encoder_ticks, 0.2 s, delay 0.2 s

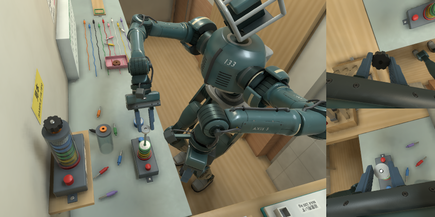R joints 106 11 -94 75 -68 57 -11, 534 109 221, 18 58 -80, 95 -30 0, 33. L joints 137 47 -127 84 112 -84 159, 526 326 256, 19 4 -98, -74 -65 -17, 35. Torso joints 364. Base. Camera 788 509 856, -42 -52 -74, -84 54 9
3256,2178,980,2903,1273,2694,1925,33,3601,2578,600,3006,3327,1089,3859,35,364,0,0,2048

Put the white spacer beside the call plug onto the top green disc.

3231,2185,963,2924,1250,2662,1932,27,3602,2577,600,3006,3327,1088,3859,0,364,0,0,2048
